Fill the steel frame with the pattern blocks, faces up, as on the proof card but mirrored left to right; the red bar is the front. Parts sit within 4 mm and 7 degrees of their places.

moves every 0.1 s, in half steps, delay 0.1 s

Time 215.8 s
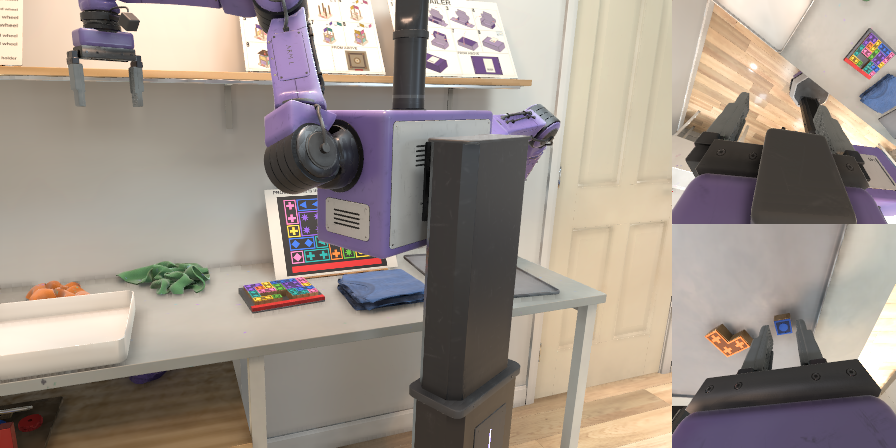C513 R636622641500600500586500551034e632511578 L393500485500600500572500570094e476456479

R501514497
R500526496
R500530496
R499526498
hold
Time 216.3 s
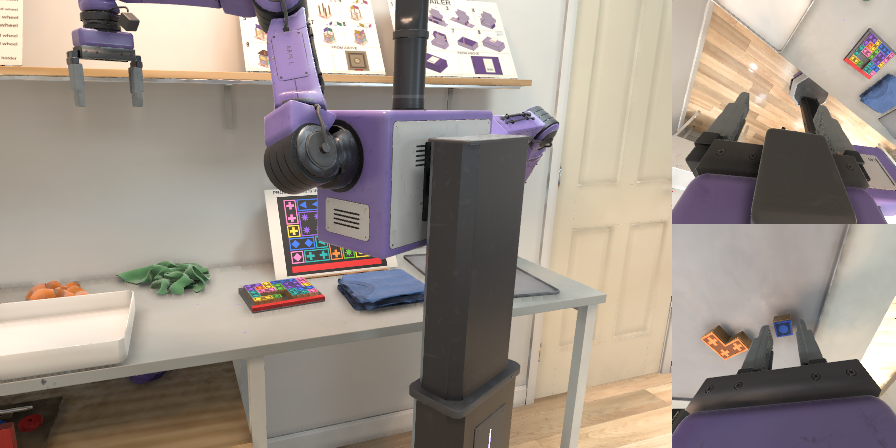C513 R637625640500600500586500551034e631513579 L393500485500600500572500570094e476456479

hold
hold
hold
R500500500500500500493
hold
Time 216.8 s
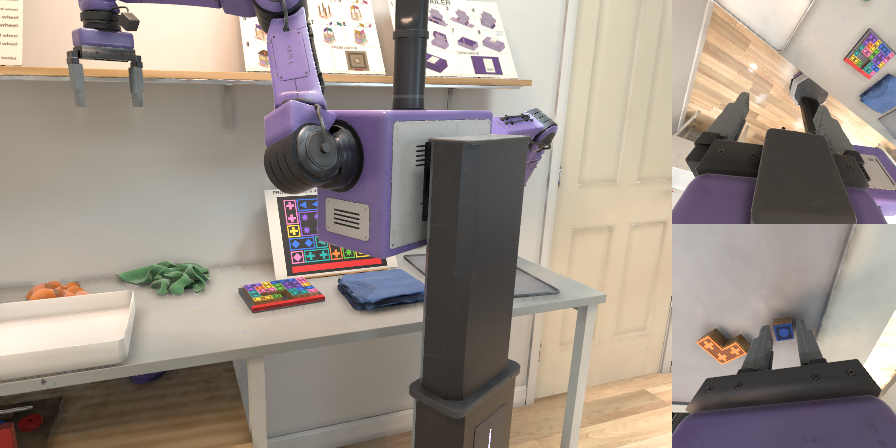C513 R636627640500600500586500551034e631514579 L393500485500600500572500570094e476456479

hold
R500500500500500500493
hold
R500500500500500500493
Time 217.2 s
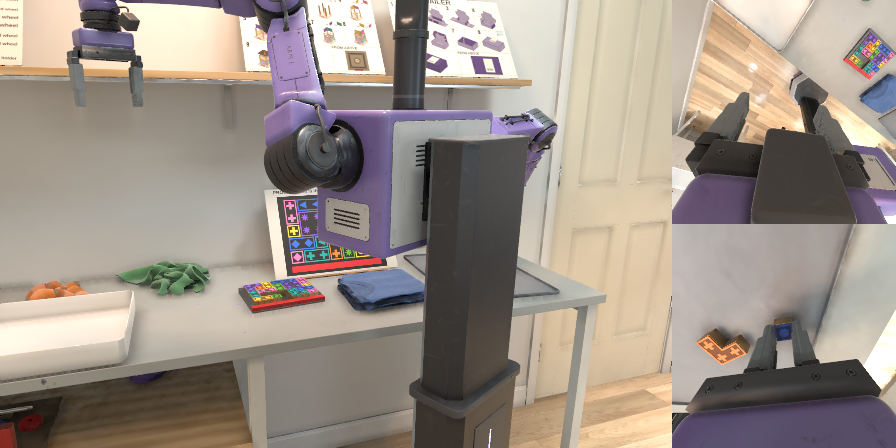C513 R637627640500600500586500551024e631514579 L393500485500600500572500570094e476456479

R500490500
R500474500
R494452496
R481432490e511450474
R457424478
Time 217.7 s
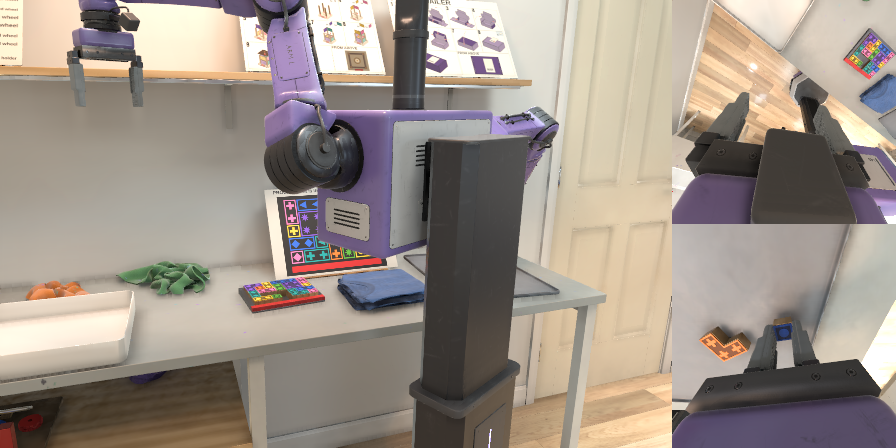C513 R636623640500600500586500551024e633510577 L393500486500600500572500570094e476456479

R429422468500502500500
R401434457
R381450448e500446474
R367468441498502501500e496458484
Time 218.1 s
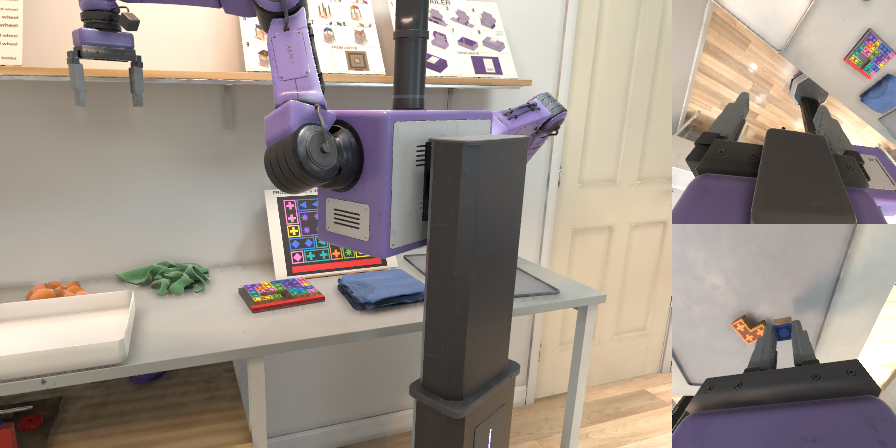C513 R626611635501600501587499550024e634501571 L393500485500600500572500570094e476456479

R359482438e493470494
R358492436e491484504
R358496436499502503500e488496513
R359498438
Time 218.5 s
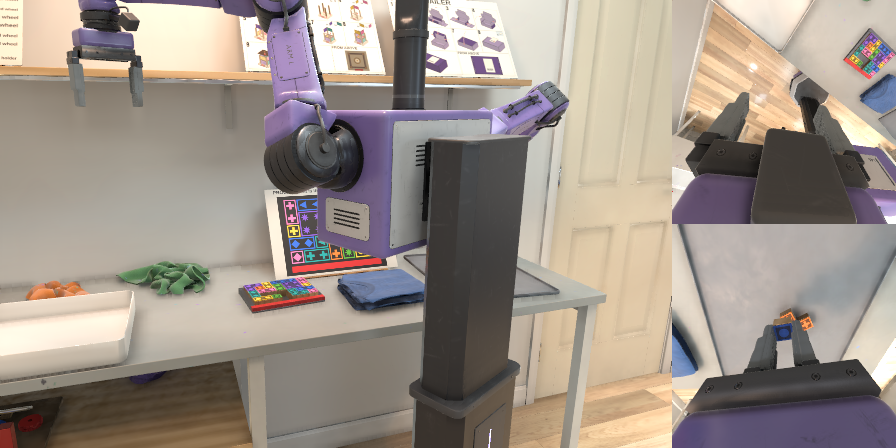C513 R604608626501600500587499549024e632497571 L393500485500600500572500570094e476456479

R359498438
R357500438500502500500
R359500438500502500500e482540542
R357500438
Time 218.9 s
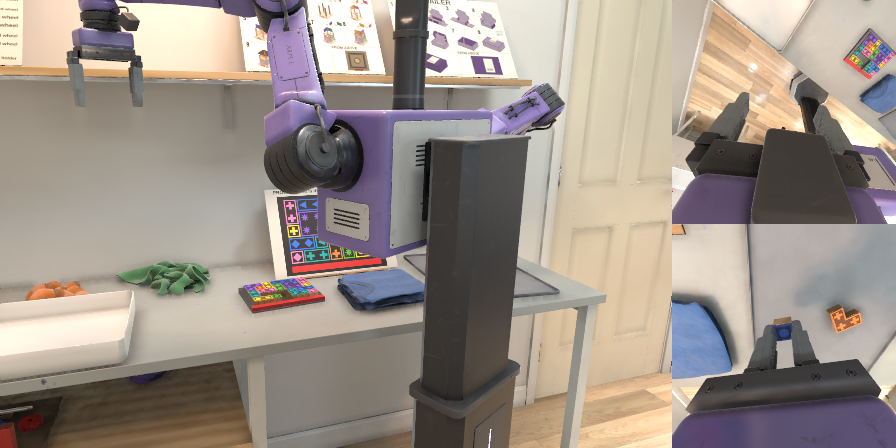C513 R582608617500600500588500548024e631501575 L393500485500600500572500570094e476456479

R359500438
R359500438501502502500
R359500438501504502500
R359500438
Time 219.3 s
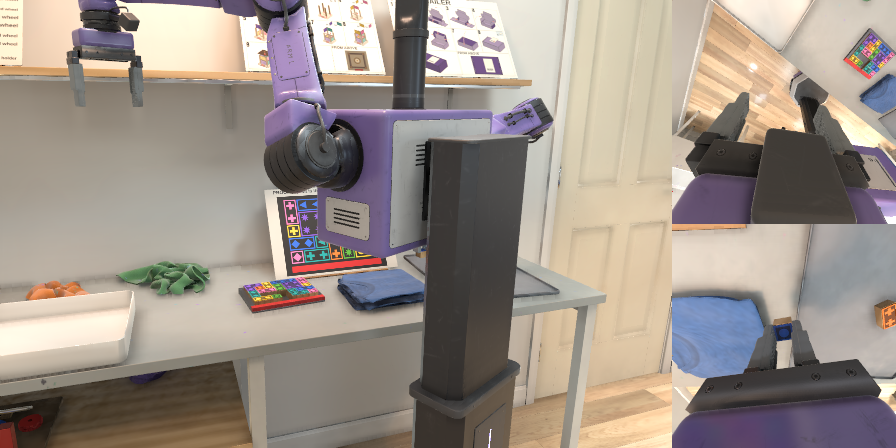C513 R560608608500600500588500548024e627512584 L393500485500600500572500570094e476456479

R359500438
R359498438
R357498438500502500500
R357498438
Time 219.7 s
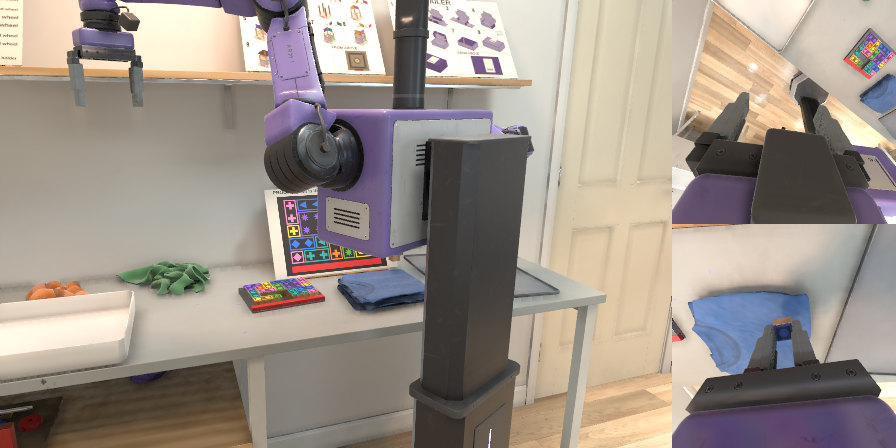C513 R538608599500600500589500546024e616532592 L393500485500600500572500570094e476456479

R357500438500502500500
R359500438
R358498436501502502500e358582517
R358498436e353568509
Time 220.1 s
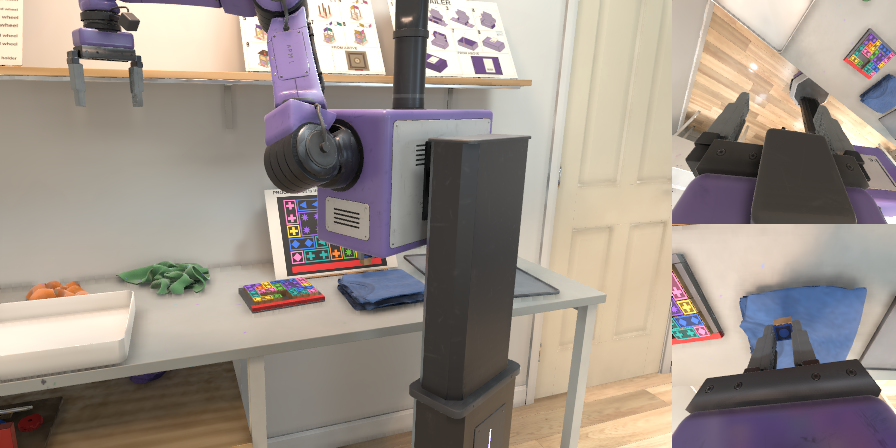C513 R516608590500600500589500545024e596548597 L393500485500600500572500570094e476456479

R358498436501502502500e351556499
R359498438e347542490
R359500438500502500500
R359500438
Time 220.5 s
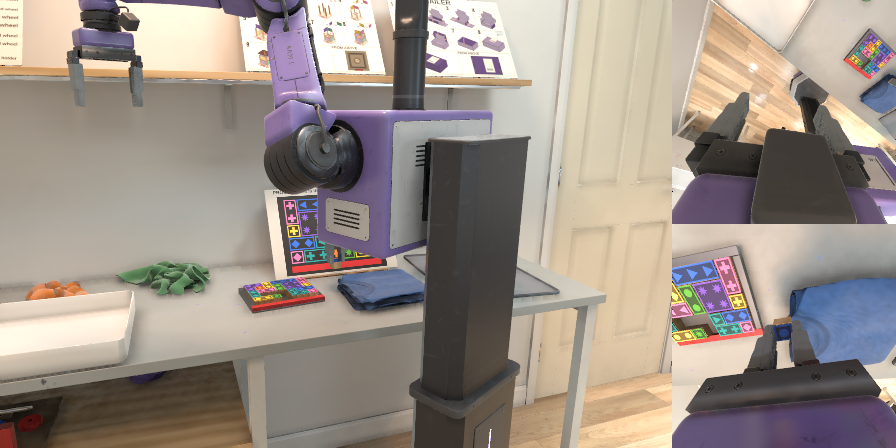C513 R494608580500600500590500544024e573555597 L393500485500600500572500570094e476456479

R359500438501502502500
R364502438
R369508440501502502500
R382516448
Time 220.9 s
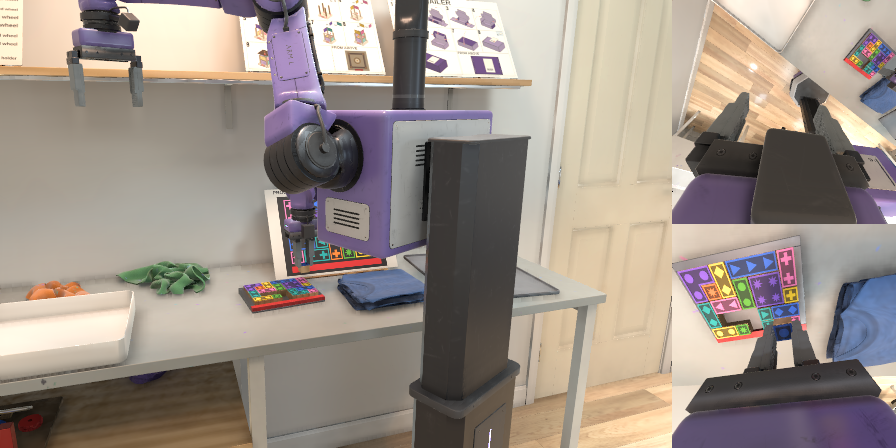C513 R472608571501600500590499544024e550557591 L393500485500600500572500570094e476456479

R398528454499502503500
R417538464
R438544473
R458544482
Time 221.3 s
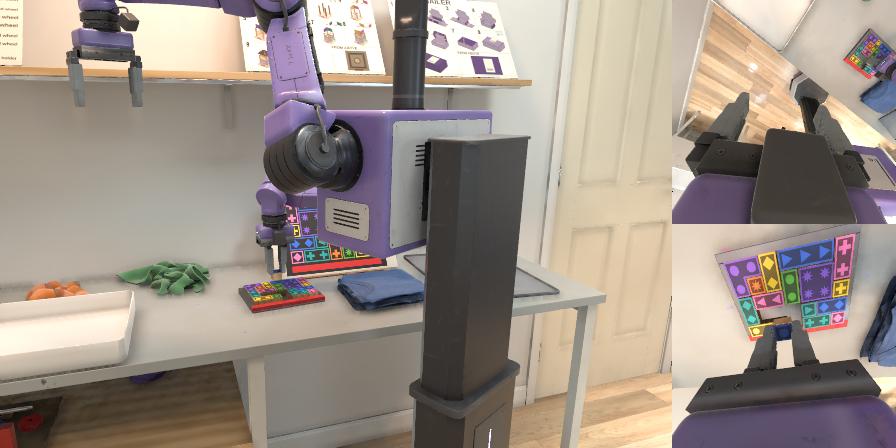C513 R456612564501600500590499543024e536557583 L393500485500600500572500570094e476456479

R475540491e481520469
R488532496
R496522500
hold
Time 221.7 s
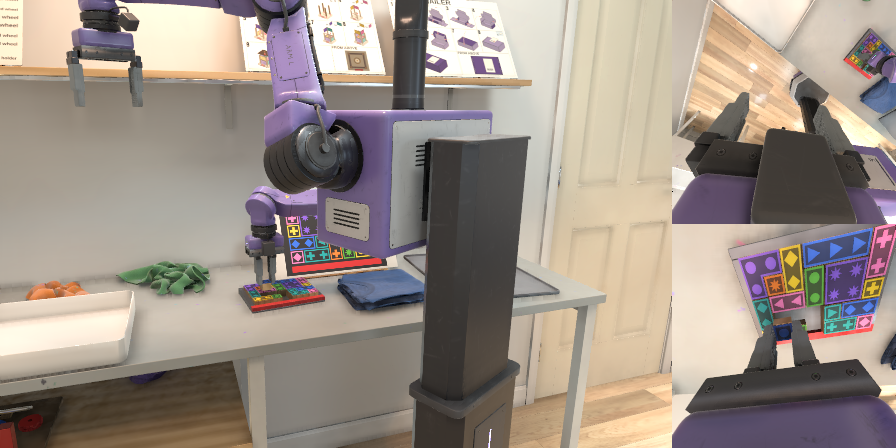C513 R451618562500600500590500543024e534560579 L393500485500600500572500570094e476456479

R500506500
R500502500
hold
hold
